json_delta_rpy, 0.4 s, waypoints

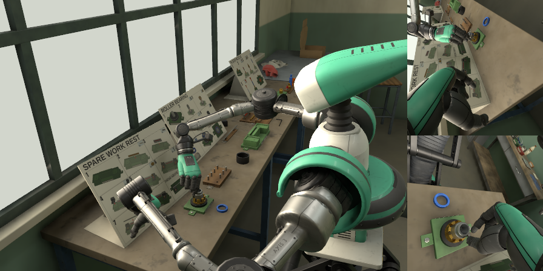R 499 -29 71, 9 5 -99, -72 69 -3, 0, tips 16 36 125, 16 59 125, 6 43 69, -10 41 61, -21 40 55. L 496 283 148, 42 6 -91, -2 100 6, 39, tips 15 -10 125, 15 -83 126, 6 -44 74, -10 -40 66, -22 -39 59. Base. Camera -14 896 782, 40 -81 -42, -90 -43 -3

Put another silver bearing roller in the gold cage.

{"right": {"position": {"x": -2.6, "y": -17.8, "z": 15.0}, "rotation": {"roll": -0.1, "pitch": 0.0, "yaw": -4.5}, "grip": 0.07, "thumb": {"thumb_x": 0.0, "thumb_y": -6.0, "thumb_z": -0.8}, "index": {"index_x": -0.6, "index_y": 3.1, "index_z": -0.1}, "middle": {"middle_x": 0.0, "middle_y": -1.0, "middle_z": 3.2}, "ring": {"ring_x": 0.0, "ring_y": -1.0, "ring_z": 3.2}, "little": {"little_x": -0.3, "little_y": 0.0, "little_z": 2.9}}, "left": {"position": {"x": -0.3, "y": -0.2, "z": 0.2}, "thumb": {"thumb_x": 0.0, "thumb_y": -0.1, "thumb_z": 0.0}, "index": {"index_x": 0.0, "index_y": -0.7, "index_z": -0.1}, "middle": {"middle_x": 0.0, "middle_y": 0.0, "middle_z": 0.1}, "ring": {"ring_x": -0.1, "ring_y": 0.4, "ring_z": -0.7}, "little": {"little_x": 0.6, "little_y": -0.1, "little_z": -0.6}}, "base": {"forward": 0.2, "left": 0.1, "turn_left": 0.0}}
